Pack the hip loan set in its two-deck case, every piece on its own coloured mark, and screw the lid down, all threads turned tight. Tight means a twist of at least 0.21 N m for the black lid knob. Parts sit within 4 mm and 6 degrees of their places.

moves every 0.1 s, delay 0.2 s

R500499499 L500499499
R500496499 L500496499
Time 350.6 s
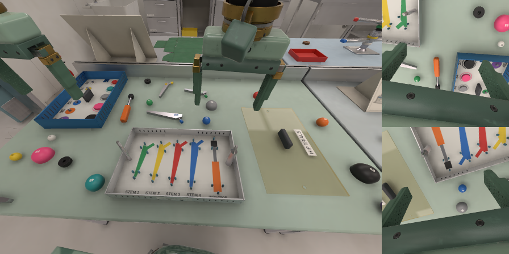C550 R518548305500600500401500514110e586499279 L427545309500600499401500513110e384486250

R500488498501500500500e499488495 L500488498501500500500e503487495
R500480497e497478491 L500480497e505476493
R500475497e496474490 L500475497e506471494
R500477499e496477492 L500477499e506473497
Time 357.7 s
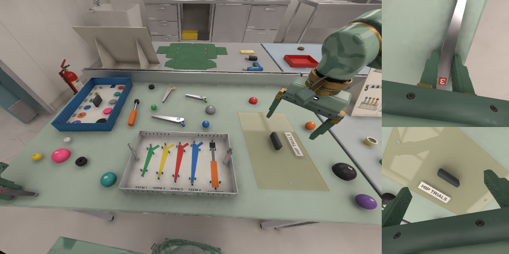C550 R571577316500600500427500568110e621518263 L363615278500600500493500400019e369555206

L530477509500511500500e495491509
L544476515500516500500e492490520
L551478521500519500500e488486529
L552479524500520499500e488486540
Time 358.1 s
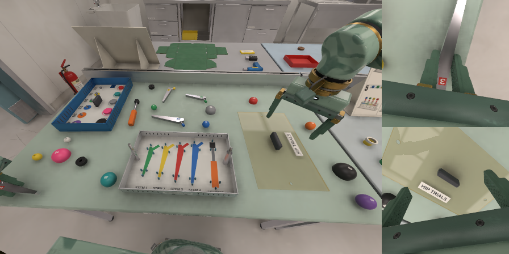C550 R571577316500600500427500568110e621518263 L375607282500600500478500403019e367551210

L551479527500520499500e489487550
L550480530500521500500e491487557
L550480529500521500500
L552480527500520499500
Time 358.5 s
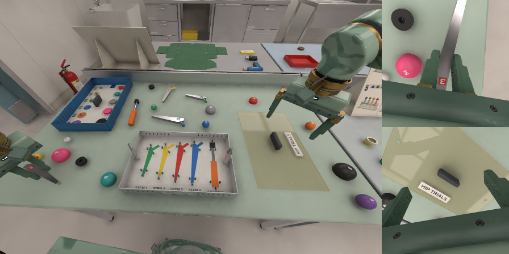C550 R571577316500600500427500568110e621518263 L395599292500600500453500412019e362545231

L553479523500520499500
L555479519500520499500
L556479515501520500500
L557480511501520500500e525477557
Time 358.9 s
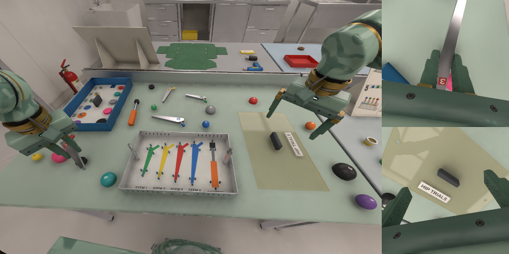C550 R571577316500600500427500568110e621518263 L417591303500600499429499430019e365537257

L559483505500521499500
L560487501500521499500
L561494496500521499500
L561500494500521499500
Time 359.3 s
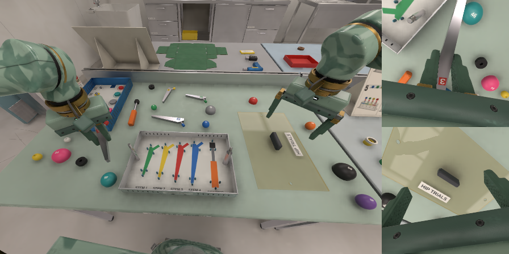C550 R571577316500600500427500568110e621518263 L441583307499600500411499455019e377528281

L558510493500520499500
L555523495500519499500
L552532499501518499500
L550535502501517499500
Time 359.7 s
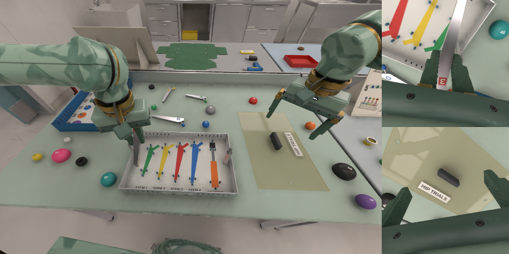C550 R571577316500600500427500568110e621518263 L469588305499600499401499487019e398527300

L542533503501515499500
L531530503500511499500e530529512
L518521502500506499500e516522506
L508509501
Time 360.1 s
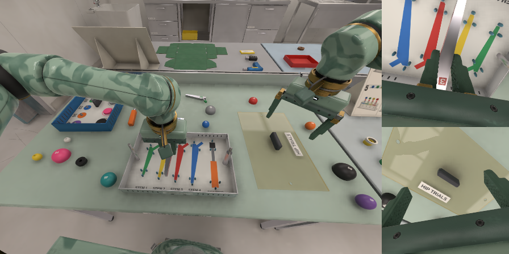C550 R571578316500600500427500568110e620518263 L487602305499600500400499509019e416538310

hold
L500499500
hold
L499501502
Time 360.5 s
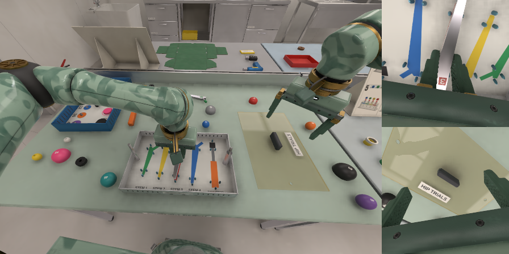C550 R571577316500600500427500568110e621518263 L489605306500600500401500511019e418540310

L498502504
L498505504
L499509504
L499511502
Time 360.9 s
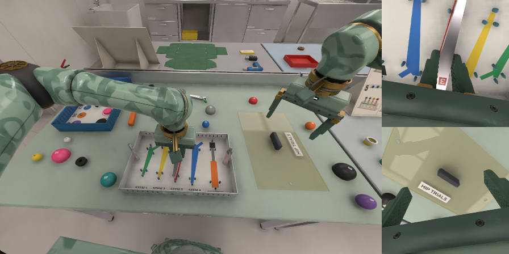C550 R571577316500600500427500568110e621518263 L489606307500600500401500511019e417541310

L500512500
L500511499
L500509500
L500507500
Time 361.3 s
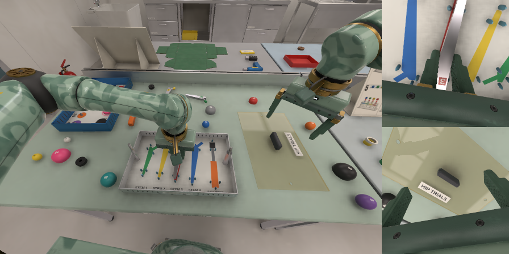C550 R571577316500600500427500568110e621518263 L489611308500600500401500511019e417545310

L500505500
hold
L500500499
hold
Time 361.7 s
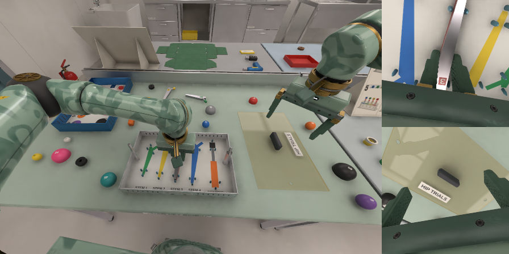C550 R571577316500600500427500568110e621518263 L489614308500600500401500511019e417547310

hold
R513495503500503500460 L500501499500500500510
R528492507500507500460 L500499499500500500509
R542498512500510500460 L500492499
R551506514500513499461 L499482500
R555510515500514499500 L493473502
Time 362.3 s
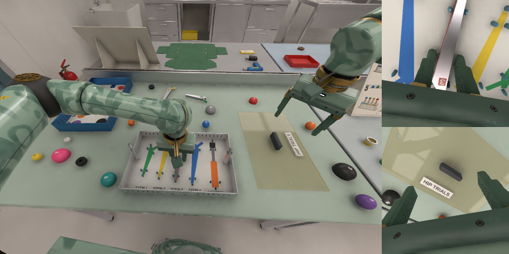C550 R579576319500600500432500573070e623518260 L489614308500600500401500511028e417546310

R556512515501514499500 L486466503
R554515515501514499500 L476460505
R553519515500514499500 L468456507
R552523515500513499500 L465454508500500500500
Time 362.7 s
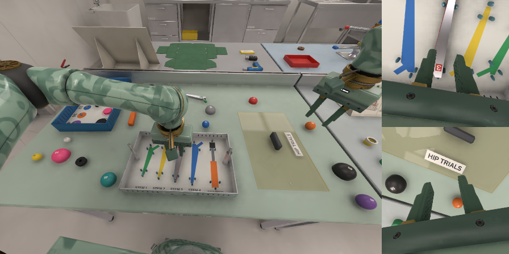C550 R605581327500600500450500587038e626522257 L483599309500600500401500511028e410536308

R551525515501513499500 L465455508e468478480
R551526514501513499500 L469465507
R549525514500512499500 L476477506
R538524511501509499500 L486489504
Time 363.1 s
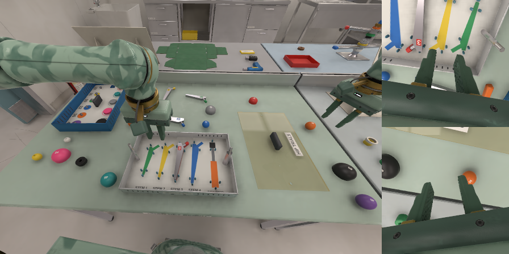C550 R627592334500600500469500595038e624528261 L468580312501600500401501511028e397526299

R526521508501506499500
R513513504501504499500 L499499499
hold
R500500500
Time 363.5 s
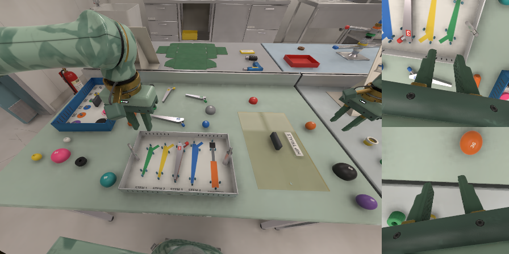C550 R639600337500600500479500598038e620535268 L465578313500600500401500511028e394525297

hold
hold
B500499504
B500497512
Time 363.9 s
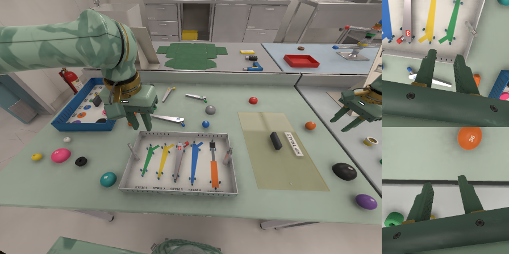C550 R640601337501600500479500598038e620535268 L465578313500600500401500511028e394525297

B500495521
B500493530
B499490538
B499488546
